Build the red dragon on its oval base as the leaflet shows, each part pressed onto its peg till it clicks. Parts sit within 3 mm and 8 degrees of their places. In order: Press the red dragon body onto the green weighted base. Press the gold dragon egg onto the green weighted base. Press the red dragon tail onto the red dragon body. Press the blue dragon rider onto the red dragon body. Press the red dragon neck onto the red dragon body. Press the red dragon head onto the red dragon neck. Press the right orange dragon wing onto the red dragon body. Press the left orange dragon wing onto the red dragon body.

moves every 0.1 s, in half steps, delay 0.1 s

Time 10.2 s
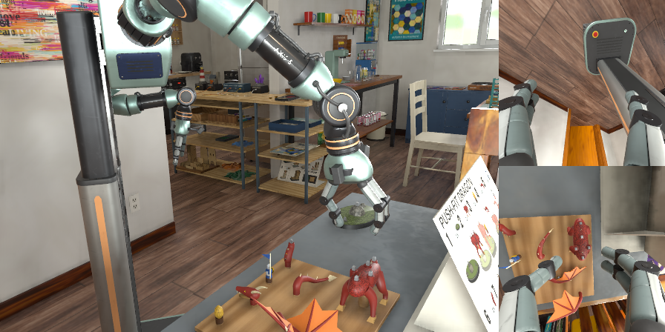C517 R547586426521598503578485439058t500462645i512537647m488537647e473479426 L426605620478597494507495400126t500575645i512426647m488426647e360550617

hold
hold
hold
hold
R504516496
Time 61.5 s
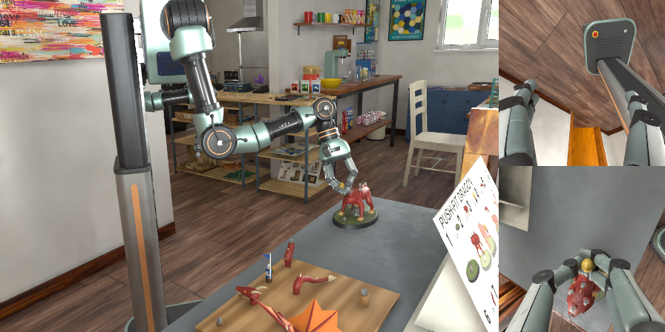C517 R564605520526591467412536531000t500498644i512503646m488497643e474566518 L443605645478597493511495401126t500575645i512426647m488426647e378550637

hold
hold
hold
R500514502
R504530504
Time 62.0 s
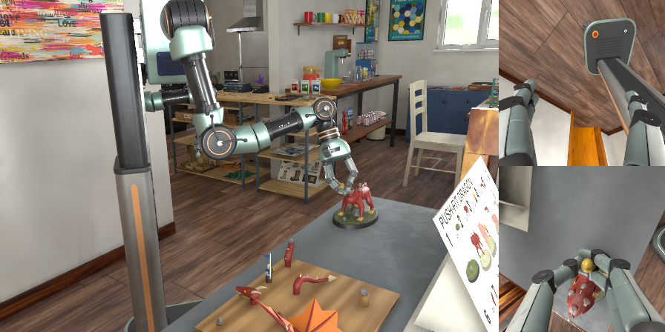C517 R564606519526591467412536531000t500498644i512503646m488497643e474567518 L443605645478597493511495401126t500575645i512426647m488426647e378550637

R505540508
R507542511
R505536510
R505524508
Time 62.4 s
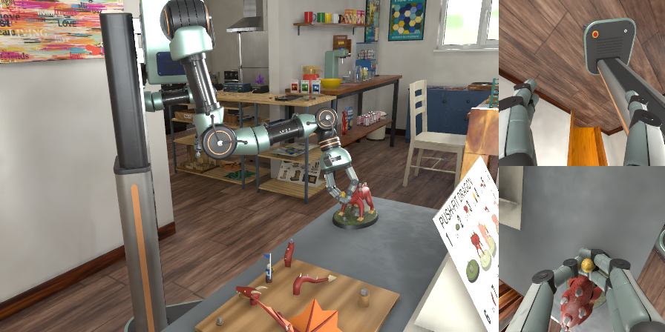C517 R566615521525591467412536531000t500498644i512503646m488497643e474567521 L443605645478597493511495401126t500575645i512426647m488426647e378550637

R504514504
R500508502
hold
R498500500
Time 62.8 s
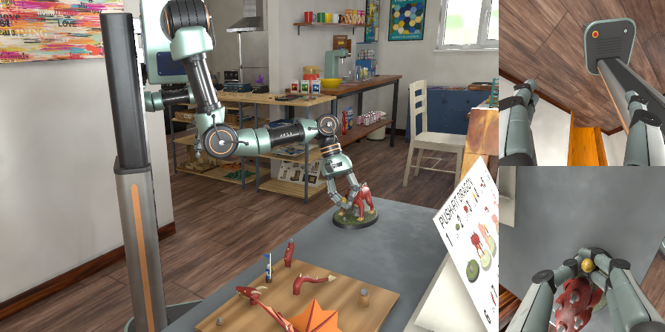C517 R566618522526591467412536531000t500498644i512503646m488497643e474566522 L443605645478597493511495401126t500575645i512426647m488426647e378550637

hold
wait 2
R502506504497500494500
R503514508493500489500
R503518510495500492500
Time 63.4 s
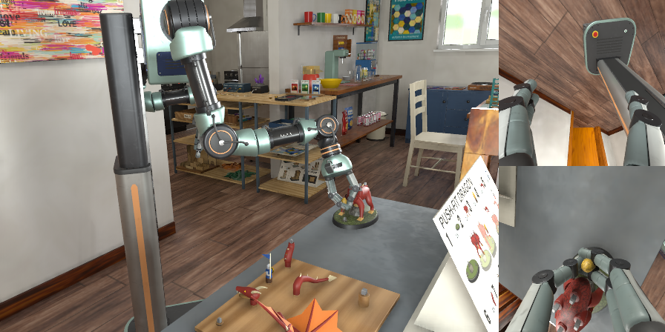C517 R567619523528590465413539530000t500498644i512503646m488497643e473567524 L443605645478597493511495401126t500575645i512426647m488426647e378550637

R505514508
R505514506
R504512502
R500510500
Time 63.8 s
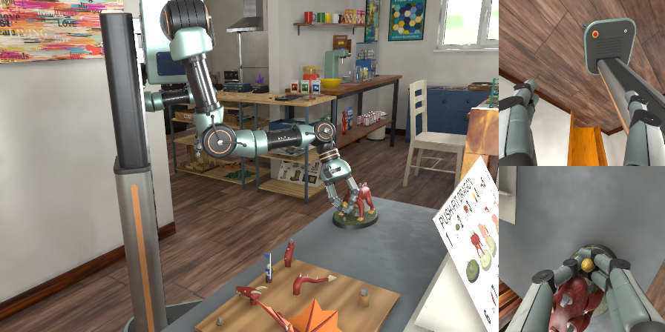C517 R568623524530588464414542530000t500498644i512503646m488497643e474567526 L443605645478597493511495401126t500575645i512426647m488426647e378550637

R498506500
R498506500
R498506500
R498506500
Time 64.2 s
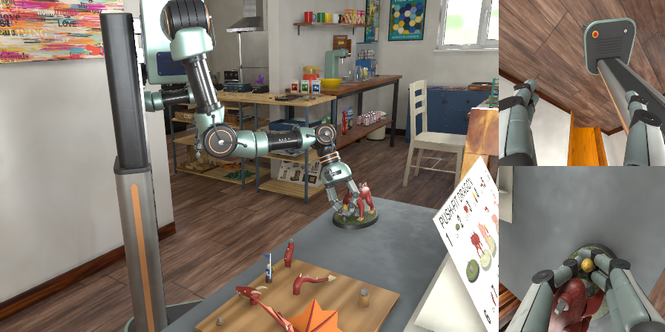C517 R568625524530588464414542530000t500498644i512503646m488497643e474567526 L443605645478597493511495401126t500575645i512426647m488426647e378550637

R498506500
hold
Rt500512493i500489494
Rt500511494i500490495
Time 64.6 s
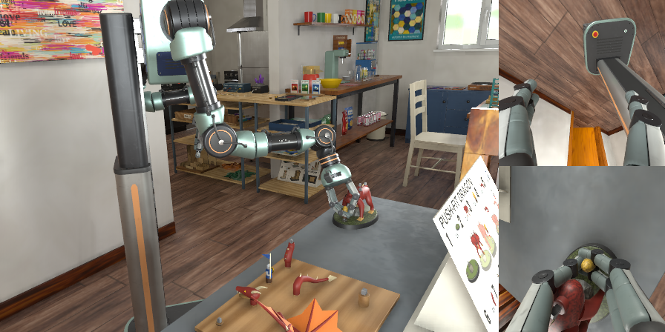C517 R568626525530588464414542530000t500498644i512503646m488497643e474567526 L443605645478597493511495401126t500575645i512426647m488426647e378550637

Rt500512493i500489494
Rt500515491i500487493m500494497
R498504498t500517490i500485492m500492496
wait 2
R498500498
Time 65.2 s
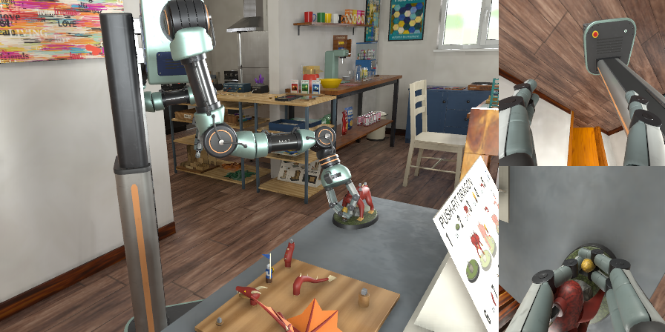C517 R568626525530588464414542530000t500498644i512503646m488496643e474567526 L443605645478597493511495401126t500575645i512426647m488426647e378550637

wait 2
R498504498
R498510498
R498510498
R498510498
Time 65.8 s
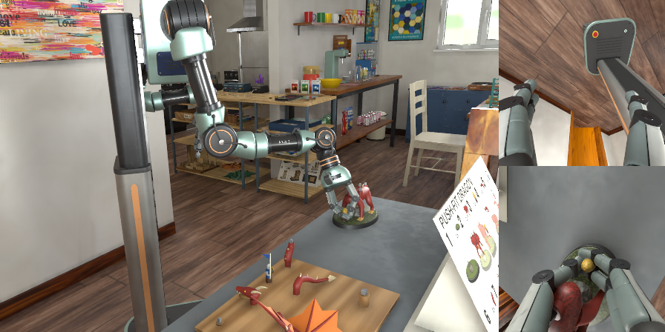C517 R568627525530588464414542530000t500498644i512503646m488496643e474566526 L443605645478597493511495401126t500575645i512426647m488426647e378550637

hold
hold
hold
R498506498
R498502498
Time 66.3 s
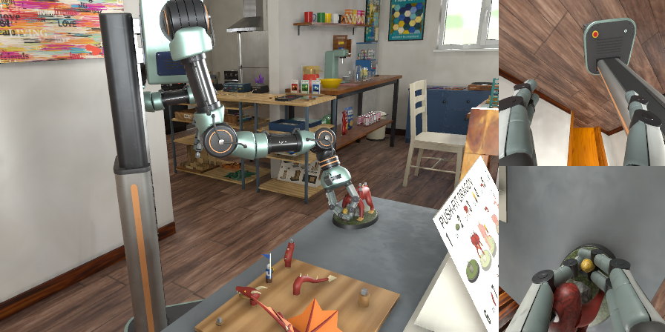C517 R568627525531588464414542530000t500498644i512503646m488496642e474566526 L443605645478597493511495401126t500575645i512426647m488426647e378550637

R498500498
R498496498
hold
hold
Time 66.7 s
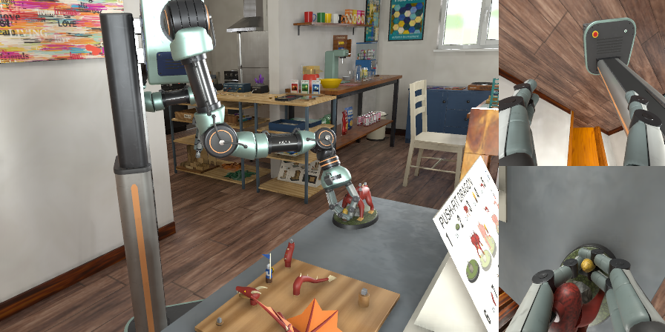C517 R568627525530588464414542530000t500498644i512503646m488496643e474567526 L443605645478597493511495401126t500575645i512426647m488426647e378550637

hold
R498498498
R498500498
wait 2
Rt500491499i500507500m500499500
Rt500493498m500499500
Rt500493498i500507499m500501500
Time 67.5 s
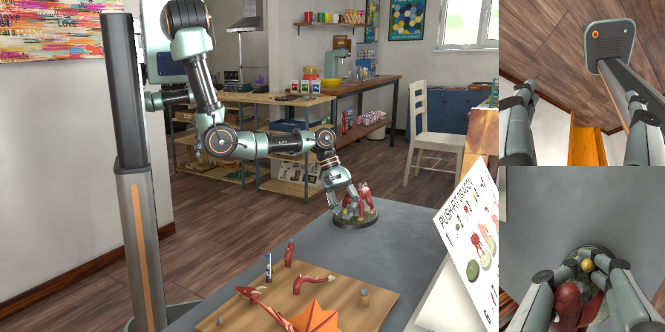C517 R568627525530588464414542530000t500496643i512503645m488496642e474567526 L443605645478597493511495401126t500575645i512426647m488426647e378550637

Rt500491499i500507499m500501501
Rt500491502i500508500
Rt500493504i500510502m500501501
Rt500495504i500514504
